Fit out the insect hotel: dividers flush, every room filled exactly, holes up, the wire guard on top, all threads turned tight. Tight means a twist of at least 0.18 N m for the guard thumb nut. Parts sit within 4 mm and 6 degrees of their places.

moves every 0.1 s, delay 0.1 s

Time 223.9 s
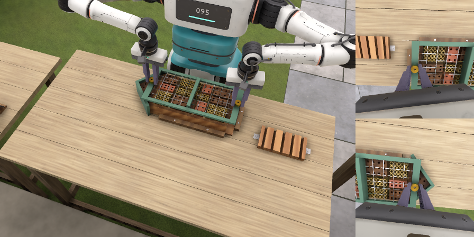C556 R478730451500600500410500543025e409652480 L564730423500600500403500523025e638655420

R500501500500547500500 L499500500500547500500
R500501500500553500500 L499500500500553500500e501499500
R500501500500552500510 L499500500500552500510
R500501500500537500500e501496500 L500500500500537500500
R500501500500521500500 L500500500500521500500
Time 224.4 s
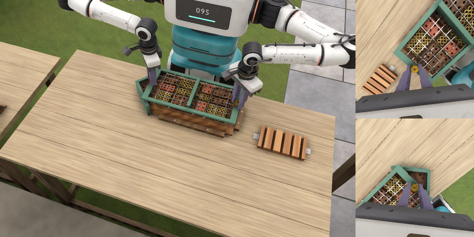C556 R478730451500600500475500597025e409650480 L564730423500600500455500589025e638656420

R500501500500514500500 L500500500500514500500
R500500500500513500500 L500500500500513500500
R500500500500498500500 L500500500500498500500
hold
hold
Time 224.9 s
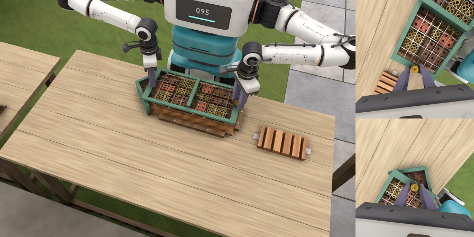C556 R478730451500600500484500599035e409650480 L564730423500600500464500593035e638656420

hold
hold
R500500500500483500500 L500500500500483500500
R500500500500465500500 L500500500500465500500
R500500500500453500500e500501500 L500500500500453500500e500497500
R500500500500446500500 L500500500500446500500
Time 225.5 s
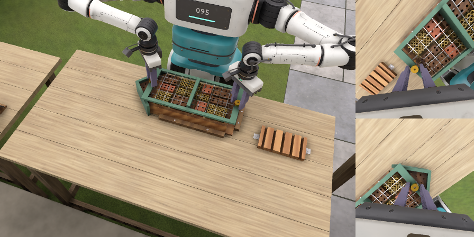C556 R478730451500600500442500581035e409651480 L564730423500600500426500567035e638656420

R500500500500443500500 L500500500500443500500
R500500500500443500500e500502500 L500500500500442500500e500498499
R500500500500443500500 L500500500500442500500
R500500500500442500500 L500500500500443500500
R500500500500442500500e499502501 L500500500500443500500e501496500
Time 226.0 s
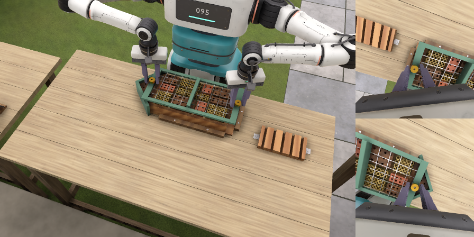C556 R478730451500600500401500485035e409653479 L564730423500600500407500464035e638656420

R499500500500443500500 L500500500500443500500
R500500500500443500500 L500500500500443500500
R500500500500443500500e498502501 L500500500500442500500
R500500500500443500500 L500500500500442500500
R500500500500442500500 L500500500500443500500e499497500
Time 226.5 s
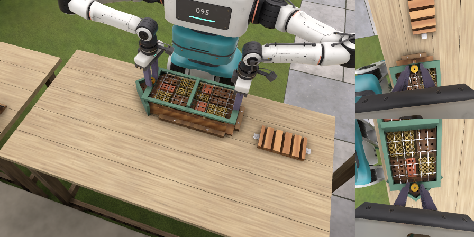C556 R478730451499600500469500405035e409654479 L564730423500600500490500400035e638655420

R500500500500442500500 L500500500501443500500
R500500500500443500500e499501501 L500500500501442500500
R500500500501443500500 L500500500500442500500
R500500500500443500500 L500500500500443500500e498497500
R500500500500442500500 L500500500500443500500
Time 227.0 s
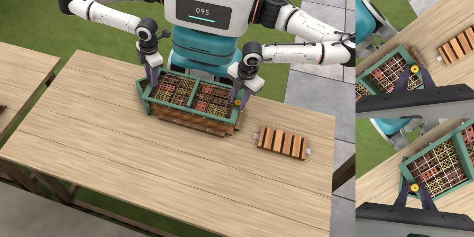C556 R478730451500600500571500430035e408656480 L564730423500600500585500447035e638654420

R500500500500442500500e500501500 L500500500500442500500
R500500500500443500500 L500500500500442500500
R500500500500443500500 L500500500500443500500e500497500
R500500500500442500500 L500500500500443500500
R500500500500444500477e501501499 L500500500500444500477
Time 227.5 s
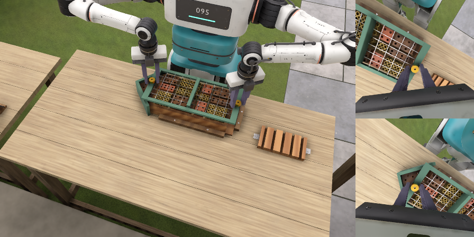C556 R478730451501600500595500533035e408657480 L564730423500600500585500552035e638653420

R500500500500450500500 L500500500500450501500
R500500499499459500500 L500500500500459501500e501497502
R500500500499477500500 L500500501500476500500
R500500500500493500500
hold
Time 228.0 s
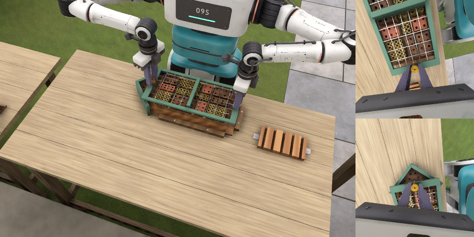C556 R478730451501600500560500580024e408658480 L564730423500600500540500592025e638652420

hold
hold
hold
R500500500500516500500 L500500500500516500500
R500500500500534500500 L500500500500534500500
R500500500500545500500e502496499 L500500500500545500500
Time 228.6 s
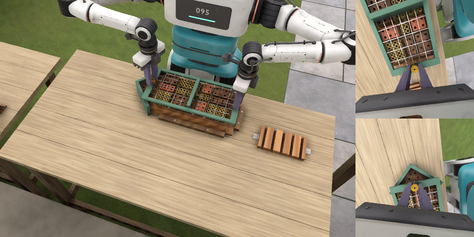C556 R478730451501600500573500568023e408658480 L564730423500600500556500583025e638652420

R500500500500551500500 L500500500500552500500
R500500500500554500500 L500500500500554500500e499500500
R500500500500555500500 L499500500500555500500
R500500500500555500500e500496500 L499500500500555500500
R500500500500555500500 L500500500500555500500
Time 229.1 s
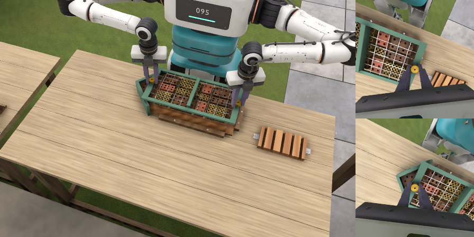C556 R478730451500600499597500476023e408656480 L564730423500600500600500497025e638653420

R500500500500555500500 L500500500500555500500e499500500
R500500500500555500500 L499500500500555500500
R500500500500555500500e501498499 L499500500500555500500
R500500500500555500500 L499500500500555500500
R500500500500555500500e500496500 L499500500500555500500
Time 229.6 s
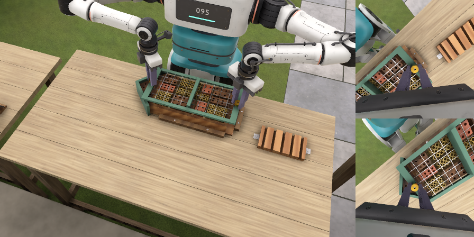C556 R478730451500600500526500404023e409655479 L564730423500600500547500412025e638654420

R500500500500552500500 L499500500500552500500
R500500500500539500500 L499500500500539500500e500497500
R500500500500526500500 L499500500500526500500
R500500500500520500500 L499500500500520500500
R500500500500518500500 L499500500500518500500
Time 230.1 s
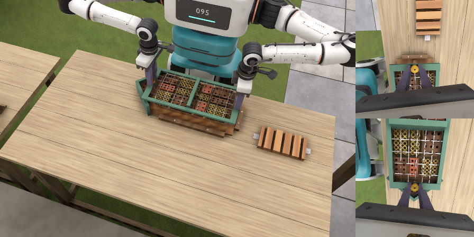C556 R478730451499600500453500412023e409655479 L564730423500600500473500404025e638654420

R500500500500518500500e500497500 L499500500500518500500
R500500500500520500500 L499500500500520500500
R500500500500533500500 L499500500500533500500
R500500500500548500500e499497501 L499500500500548500500
R500500500500554500500 L499500500500554500500
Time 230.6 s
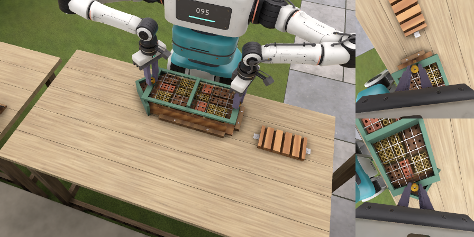C556 R478730451499600500416500446023e409653479 L564730423500600500429500429025e638655420

R500500500500554500500 L499500500500555500500e502500500
R500500500500555500500 L499500500500555500500
R500500500500555500500e500496501 L499500500500555500500
R500500500500555500500 L500500500500555500500
R500500500500555500500 L500500500500555500500
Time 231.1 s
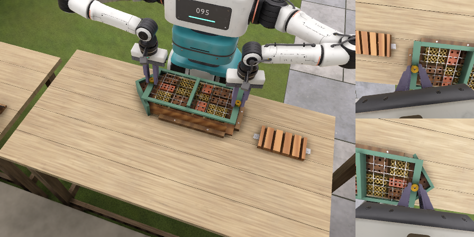C556 R478730451500600501412500547023e409652480 L564730423500600500404500527025e638656420

R500500500500555500500e500496501 L500500500500555500500e501499501
R500500500500554500512 L500500500500554500510
R500500500500548500500 L500500500500548500500
R500500500500539500500 L500500500500539500500
R500500500500522500500 L500500500500522500500
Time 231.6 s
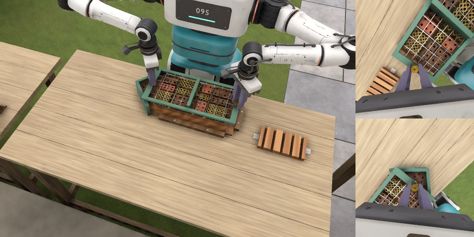C556 R478730451500600500490500599023e409651480 L564730423500600500469500595025e639657420

L500500500500507500500
R500500500500501500500
hold
hold
hold
R500500500500483500500e500498500 L500500500500483500500
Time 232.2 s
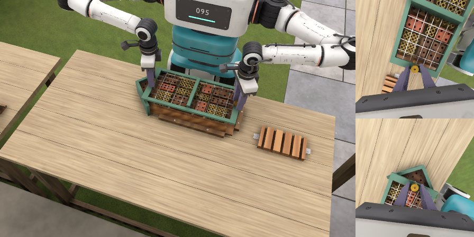C556 R478730451501600500503500600035e409651480 L564730423500600500481500598035e639657420

R500500500500466500500 L500500500500466500500
R500500500500455500500 L500500500500455500500e499496500
R500501500500448500500 L500500500501449500500
R500500500499446500500e500501500 L499500500500446500500
R500500500499445500500 L500500500500445500500
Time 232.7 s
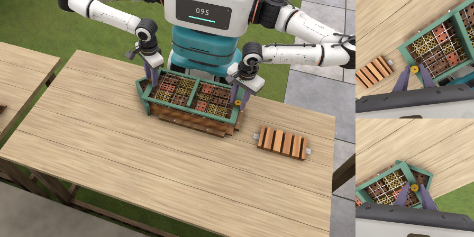C556 R478730451500600500426500567035e409652480 L564730423500600500413500550035e638656420

R500500500500445500500 L500500500500445500500
R500500500500445500500 L500500500500445500500e499498500
R500500500500445500500 L500500500500445500500
R500500500500445500500e501500499 L500500500500445500500
R500500500500445500500 L500500500500445500500
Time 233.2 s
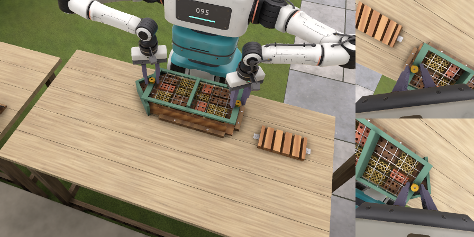C556 R478730451500600500405500468035e409653480 L564730423500600500414500448035e638656420

R500500500500446500500 L500500500500445500500e499496500
R500500500500446500500 L500500500500445500500
R500500500500445500500 L500500500500445500500
R500500500500445500500e500501500 L500500500500445500500e500498500
R500500500500445500500 L500500500500445500500
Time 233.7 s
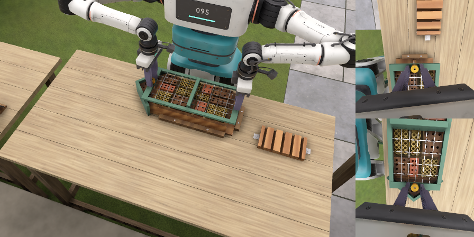C556 R478730451500600500481500402035e409655479 L564730423500600500503500400035e638654420

R500500500500445500500 L500500500501445500500
R500500500500445500500e500501500 L500500500501445500500e500497501
R500500500500445500500 L500500500500445500500
R500500500500445500500 L500500500500446500500
R500500500500445500500 L500500500500446500500
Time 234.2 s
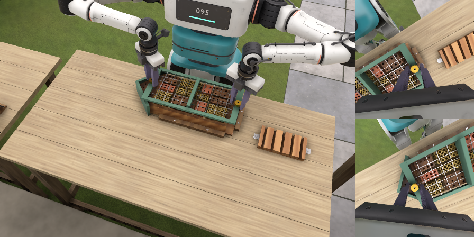C556 R478730451500600500577500436035e408656480 L564730423500600500589500454035e638654420

R500500500500445500500e500500500 L500500500500445500500e500497500
R500500500500445500500 L500500500500445500500
R500500500500445500500 L500500500500445500500
R500500500500446501500e500501499 L500500500500445500500e499497500
R500500500500447500477 L500500500500446500477
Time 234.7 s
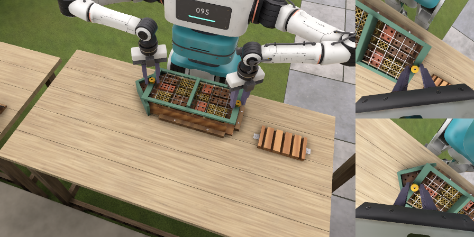C556 R478730451500600500594500535035e408657480 L564730423500600500584500555035e638653420

R500500500500452500500 L500500500500452500500
R500500500500461500500 L500500500500461500500
R500500500500477500500 L500500500500478500500
L500500500500493501500
hold
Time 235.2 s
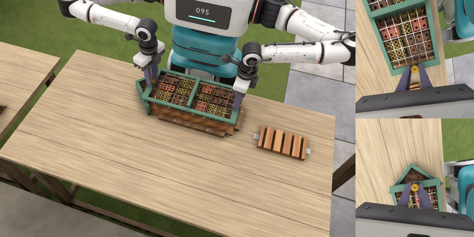C556 R478730451500600500559500581024e408658480 L564730423500600500540500592025e638653420

L500500500500500500500
hold
hold
R500500500500516500500e501496500 L500500500500517500500e498498500
R500500500500534500500 L500500500500534500500
R500500500500545500500 L500500500500545500500
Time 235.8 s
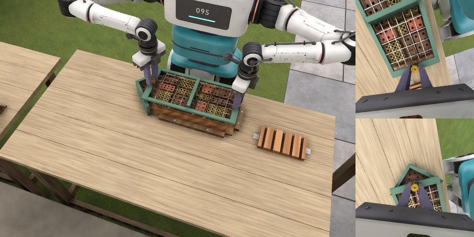C556 R478730451500600500578500563023e408657480 L564730423500600500562500578025e638653420

R500500500500552500500e501497499 L500500500500551500500e500500500
R500500500500554500500 L500500500500554500500
R500500500500554500500 L500500500500555500500
R500500500500555500500e502496499 L500500500500555500500
R500500500500555500500 L499500500500555500500e501498500
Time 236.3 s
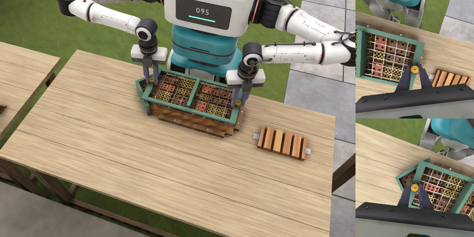C556 R478730451500600500594500466023e408656480 L564730423500600500599500487025e638654420

R500500500500555500500 L499500500500555500500
R500500500500555500500 L499500500500555500500
R500500500500555500500 L499500500500555500500
R500500500500555500500e501496499 L499500500500555500500e499500499
R500500500500555500500 L499500500500555501500
